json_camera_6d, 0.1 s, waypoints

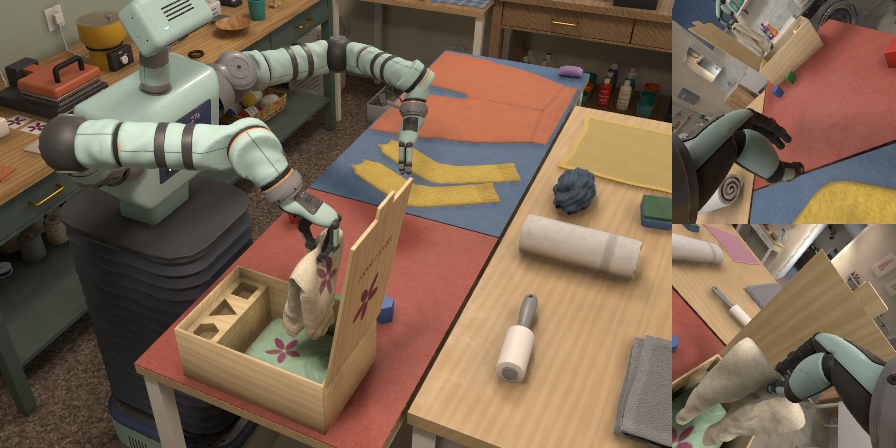R -21 44 1145, 4 81 58, 93 19 -33, 2, tips 12 25 105, 18 39 105, 4 39 106. L 162 -136 1700, 2 86 51, 14 -51 85, 31, tips 13 -18 104, 18 -61 105, 3 -61 105. Base. Camera 1004, -3 -81 -58
{"right": {"position": [-0.021, 0.044, 1.145], "rotation": [0.376, -0.549, 0.747, 0.926, 0.186, -0.329], "gripper": 0.002, "thumb": [0.012, 0.025, 0.105], "index": [0.018, 0.039, 0.105], "middle": [0.004, 0.039, 0.106]}, "left": {"position": [0.162, -0.136, 1.700], "rotation": [-0.990, -0.056, 0.126, 0.137, -0.507, 0.851], "gripper": 0.031, "thumb": [0.013, -0.018, 0.104], "index": [0.018, -0.061, 0.105], "middle": [0.003, -0.061, 0.105]}, "base": [0.000, 0.000, 0.000]}

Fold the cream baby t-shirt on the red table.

{"right": {"position": [-0.020, 0.031, 1.145], "rotation": [0.376, -0.553, 0.744, 0.919, 0.122, -0.374], "gripper": 0.000, "thumb": [0.015, 0.052, 0.094], "index": [0.015, 0.023, 0.096], "middle": [0.004, 0.030, 0.100]}, "left": {"position": [0.162, -0.137, 1.700], "rotation": [-0.992, -0.050, 0.116, 0.125, -0.512, 0.850], "gripper": 0.031, "thumb": [0.013, -0.018, 0.104], "index": [0.018, -0.061, 0.105], "middle": [0.003, -0.061, 0.105]}, "base": [0.000, 0.000, 0.001]}
